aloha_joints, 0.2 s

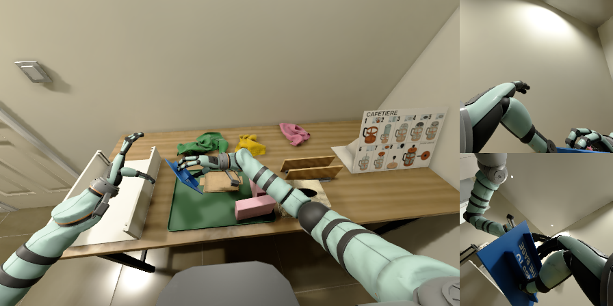R joints 42 12 -36 72 149 -68 -71, 427 118 1017, -15 87 -46, -7 46 89, 51, tips 13 8 105, 17 72 106, 3 72 105. L joints -4 52 -8 128 -27 3 123, 422 204 1107, 46 -85 -25, -72 -19 -67, 81, tips 13 31 90, 18 -110 90, 3 -110 91. Torso joints 314. Base. Head -4 43. Camera 105 -4 1445, 69 -5 -73, -7 -100 1
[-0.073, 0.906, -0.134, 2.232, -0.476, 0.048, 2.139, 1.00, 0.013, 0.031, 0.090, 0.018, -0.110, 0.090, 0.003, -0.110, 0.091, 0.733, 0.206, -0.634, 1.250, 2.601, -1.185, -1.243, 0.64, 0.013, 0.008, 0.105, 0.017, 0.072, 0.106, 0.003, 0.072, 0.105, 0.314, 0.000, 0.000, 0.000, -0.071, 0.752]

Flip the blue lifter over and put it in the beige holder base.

[-0.057, 0.901, -0.153, 2.227, -0.475, 0.036, 2.137, 1.00, 0.013, 0.031, 0.090, 0.018, -0.110, 0.090, 0.003, -0.110, 0.092, 0.673, 0.194, -0.614, 1.333, 2.568, -0.980, -1.143, 0.45, 0.013, 0.023, 0.103, 0.017, 0.063, 0.105, 0.003, 0.067, 0.105, 0.314, 0.000, 0.000, 0.000, -0.072, 0.752]
